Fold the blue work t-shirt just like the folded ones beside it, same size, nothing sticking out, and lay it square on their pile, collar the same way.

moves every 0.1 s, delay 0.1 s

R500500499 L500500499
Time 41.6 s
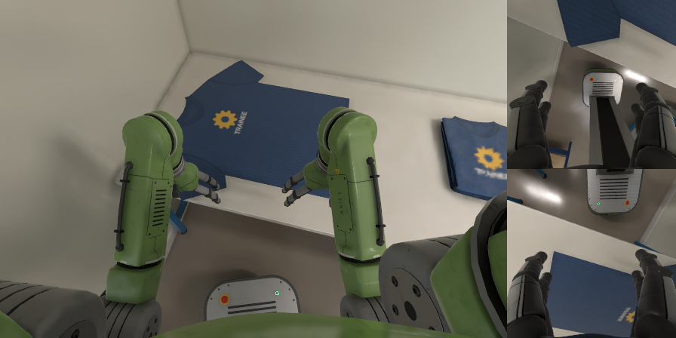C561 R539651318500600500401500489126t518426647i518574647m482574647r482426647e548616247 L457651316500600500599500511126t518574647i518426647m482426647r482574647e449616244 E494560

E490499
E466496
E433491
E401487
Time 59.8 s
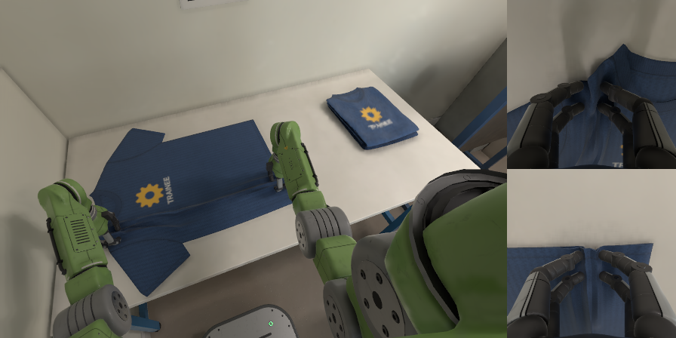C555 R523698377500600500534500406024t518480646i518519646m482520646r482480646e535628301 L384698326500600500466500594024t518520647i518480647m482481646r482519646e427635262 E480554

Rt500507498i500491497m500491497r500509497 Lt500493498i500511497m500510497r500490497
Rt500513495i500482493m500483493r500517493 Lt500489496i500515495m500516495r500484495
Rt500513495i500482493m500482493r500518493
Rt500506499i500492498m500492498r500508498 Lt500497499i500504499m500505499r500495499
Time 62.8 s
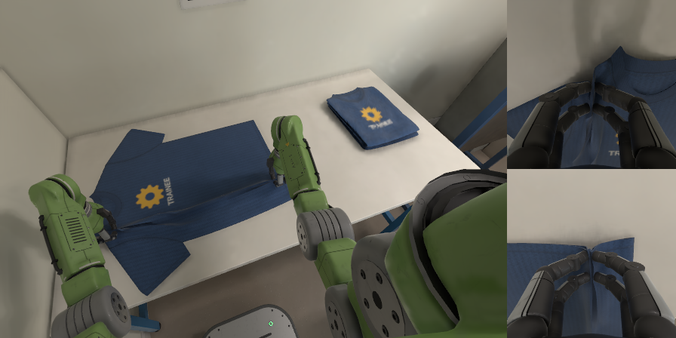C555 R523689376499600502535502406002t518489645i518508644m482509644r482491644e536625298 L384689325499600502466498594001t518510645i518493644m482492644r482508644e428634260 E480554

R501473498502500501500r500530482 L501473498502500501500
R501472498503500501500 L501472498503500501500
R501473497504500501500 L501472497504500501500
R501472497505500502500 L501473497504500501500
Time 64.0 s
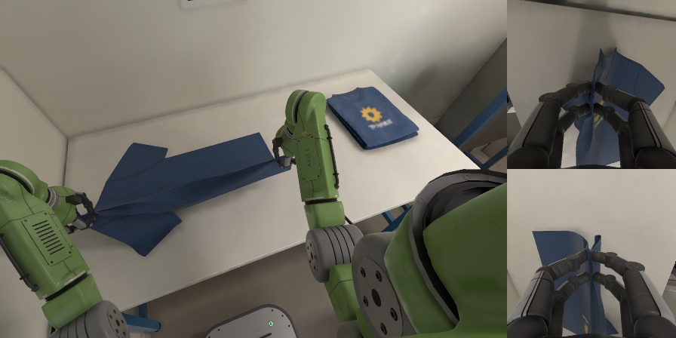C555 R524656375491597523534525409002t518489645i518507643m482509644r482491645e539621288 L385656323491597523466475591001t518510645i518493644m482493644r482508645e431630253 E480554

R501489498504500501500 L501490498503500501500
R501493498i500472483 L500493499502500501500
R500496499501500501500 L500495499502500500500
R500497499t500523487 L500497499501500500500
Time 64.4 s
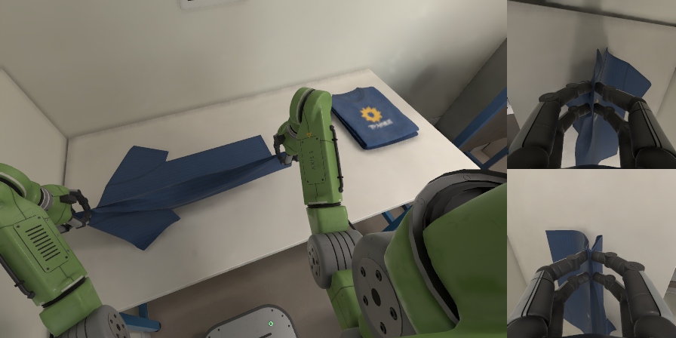C555 R524652374490595528533530411002t518489646i518507643m482508644r482490645e539621286 L385652323489595528467470589001t518510645i518493644m482493644r482508645e432630252 E480554

hold
R501499499
hold
hold
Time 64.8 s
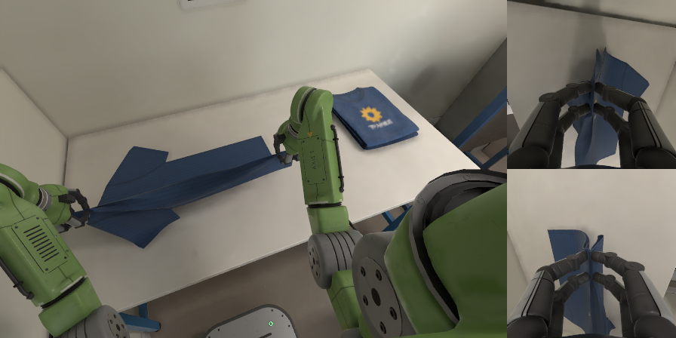C555 R524651374489595529533531411002t518489646i518507643m482508644r482490645e539621286 L385651323489595529467469589001t518510645i518493644m482493644r482508645e432630252 E480554

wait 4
R501498499501500500500 L501498499
R501496499 L501496498501500501500
R501492498502500501500 L501492497502500501500
R501489497503500501500 L501489497503500501500
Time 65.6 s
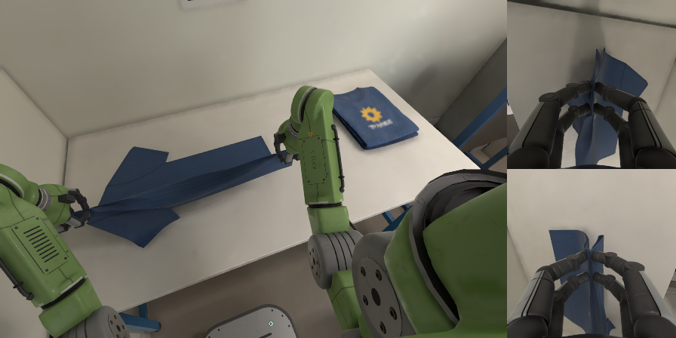C555 R524650374489595530533532411002t518489646i518507643m482508644r482490645e539621285 L385650323489595530467468589001t518510645i518493644m482493644r482508645e432630251 E480554

R502485496504500501500 L501485497504500501500
R502482496505500502500 L501481496505500502500
R503478496506500502500 L501478495506500502500
R503475496507500502500 L502475495506500502500
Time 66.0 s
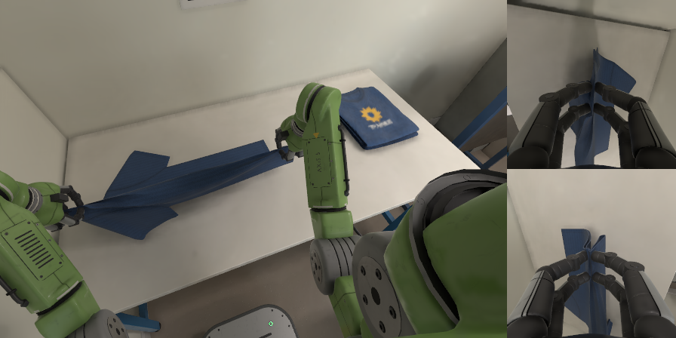C555 R524643373487592536532538413002t518489646i518507643m482508643r482490645e540621283 L385643322487592536468462587001t518510645i518493644m482493644r482509645e433630250 E480554

R503471495507500503500i500472483r500531480 L502470495507500503500
R503468494508500503500 L502468494508500503500
R503466494509500503500 L501466493509500503500
R503465494508500503500 L501465493509500503500i500529482
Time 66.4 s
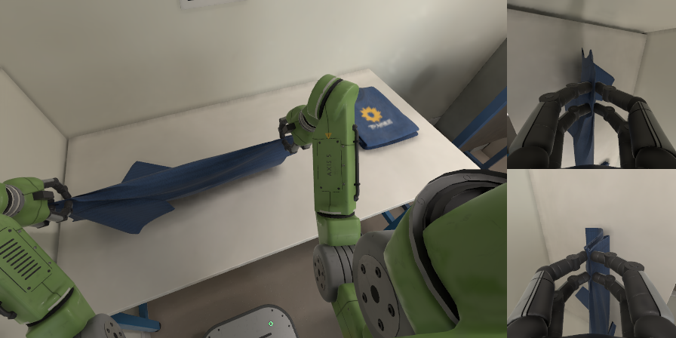C555 R525628372483586548530551419002t518489646i518506643m482508643r482490645e541620279 L386628320482586548470449581001t518510645i518493644m482493644r482509645e433628248 E480554

R503464494508500504500 L502465494509500503500
R503465494509500504500 L502465494509500503500
R503465494509500503500 L502465494508500503500
R503465494508500503500 L502465494508500503500
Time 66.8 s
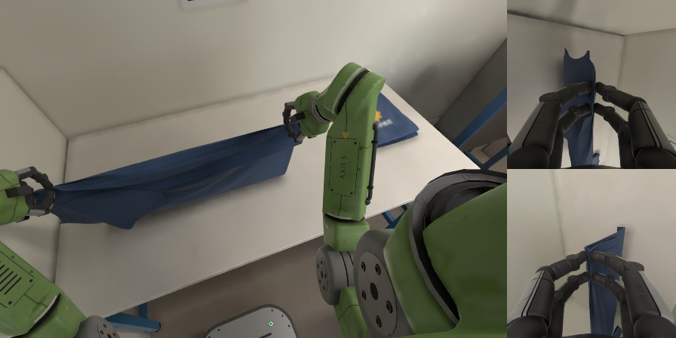C555 R526614370479579558527562426002t518488646i518506643m482508643r482490645e541619278 L386615318479579558472439574000t518510645i518493644m482493644r482509645e432626247 E480554

R502465494508500503500i500473484 L503465493508500504500
R503465494509500503500 L503465493508500504500
R503465493508500503500 L502465493509500503500
R502465493508500503500 L502464494509500503500
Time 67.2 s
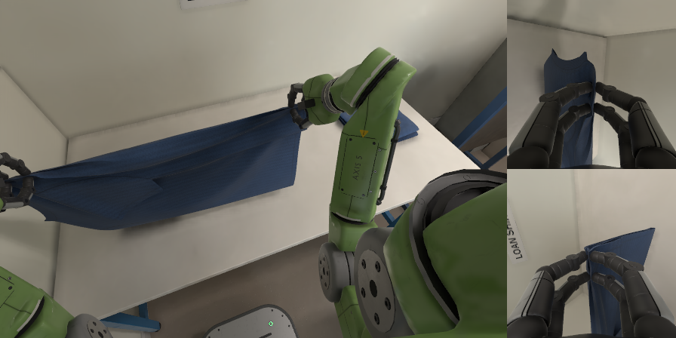C555 R527597368475569568524573435001t518488646i518505642m482507643r482490645e542616279 L387597316475569568476427564000t518510645i518494643m482493643r482509645e429622248 E480554

R502465494508500503500 L502464494508500503500
R503465494508500503500 L502465494508500503500
R503466494508500503500 L502466494508500503500
R503467494508500503500t500525486 L503467494507500503500
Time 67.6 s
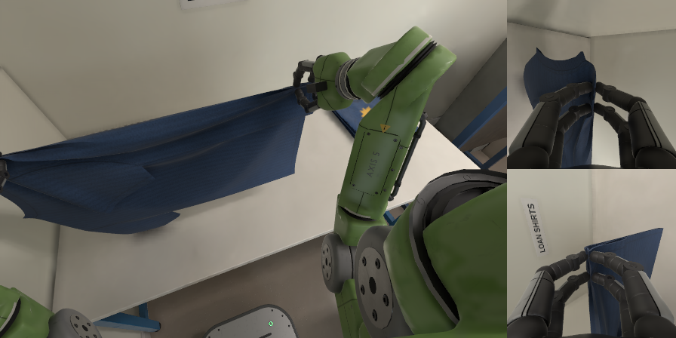C555 R528584366473560575521580443001t518488646i518505642m482507643r482490645e543613281 L388583314472560575479420556000t518510645i518494643m482494643r482509645e426618249 E480554

R502470494507500503500 L503470494506500502500
R502473495506500502500 L502474494506500502500
R502477496505500502500r500531480 L501477495506500502500
R502481496504500502500 L501480496505500502500
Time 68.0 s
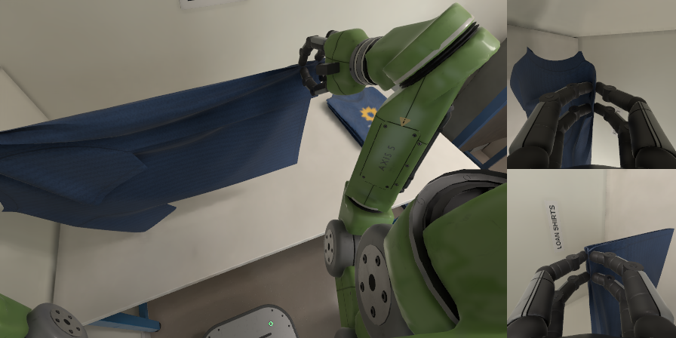C555 R528571364471552580518586452001t518488646i518505642m482507643r482490645e544611287 L388571312470552580482415549000t518510645i518494643m482494643r482509645e422613251 E480554

R502484496503500501500 L502484497
R501488497503500501500 L502488497502501501500
R501492498m500473484 L501492497502500501500
R501494498 L500495498502500501500
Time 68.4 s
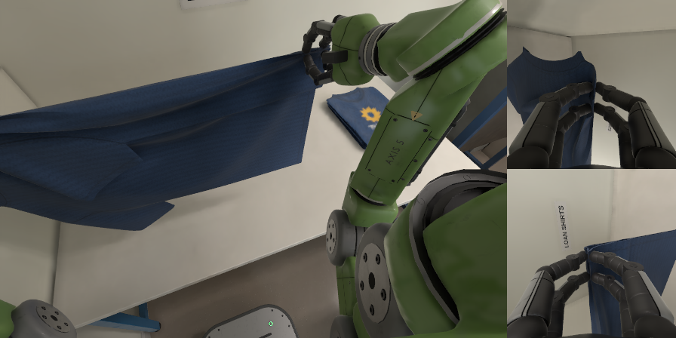C555 R529564363470548583516588455001t518488646i518505642m482507643r482490645e545609291 L389564311470548582483412545000t518510645i518494643m482494643r482509645e418610252 E480554

R501497498501500500500 L501497498
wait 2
R501499499
hold
L500499499
hold
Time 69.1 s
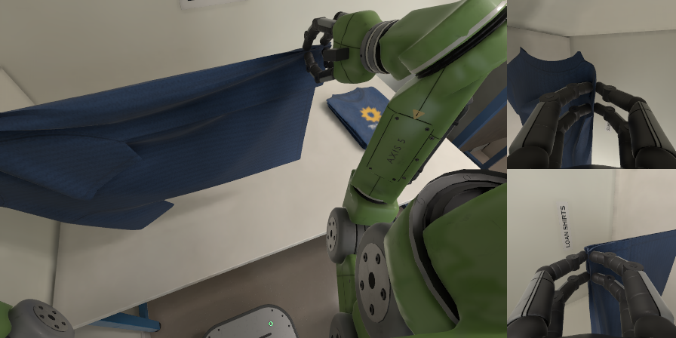C555 R529564363470547583516588456001t518488646i518505642m482507643r482490645e545608291 L389564311470547583484412544000t518510645i518494643m482494643r482509645e418610252 E480554

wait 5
E512501
E537502
E563504
E576505
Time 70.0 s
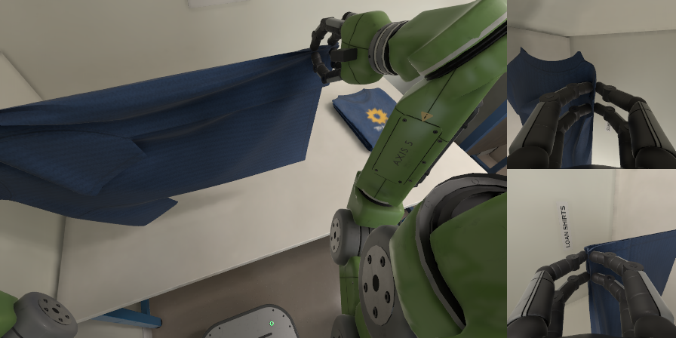C555 R535564361474547584514588455001t518488646i518505642m482507643r482490645e548608289 L393564317474547584486412545000t518510645i518494643m482494643r482509645e419610256 E483555

E565504
hold
hold
hold
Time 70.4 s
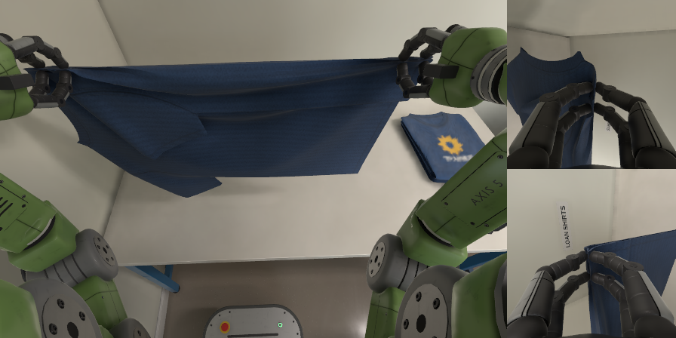C556 R569563347498547588501588453001t518488646i518505642m482507643r482490645e561608273 L419564343498547588499412547000t518510645i518494643m482494643r482509645e428610278 E499556

hold
hold
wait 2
R500501498 L500501499
R500502498e503503503 L500503499
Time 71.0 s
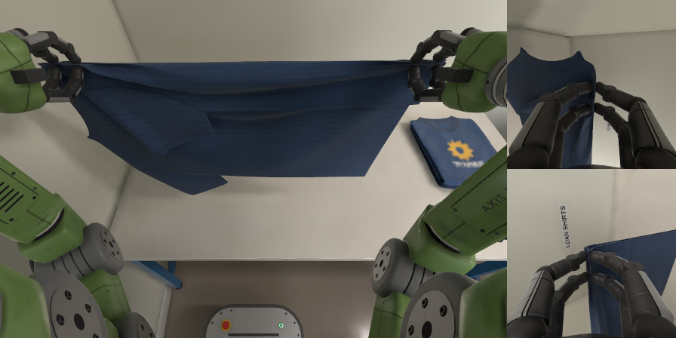C556 R571564345500547588500588453001t518488646i518505642m482507643r482490645e562608272 L422564345500547588500412547000t518510645i518494643m482494643r482509645e428610279 E500556

R500505499 L500505498499500500500
R501508500499500500500 L501507499
R501511500498500500500 L501510499499500500500
R501513499498500500500 L500513500498500500500
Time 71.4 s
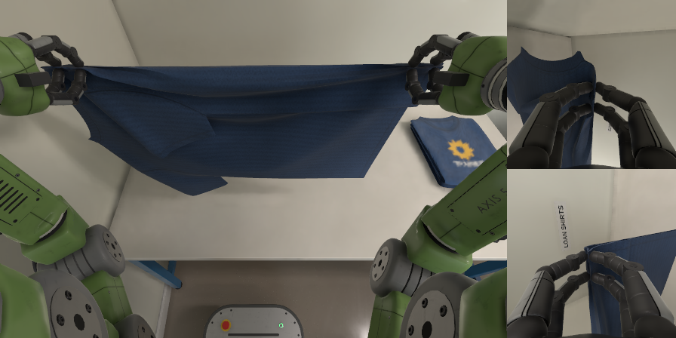C556 R571566346500548588500588452001t518488646i518505642m482507643r482490645e562609272 L422566345500548588500412548000t518510645i518494643m482494643r482509645e429611279 E500556

R500515500498500500500 L499515501498500500500
R500517502497500500500 L499517502497500500500
R500519504496500500500 L500519503496500500500
R500518505496500500500 L501519505496500500500
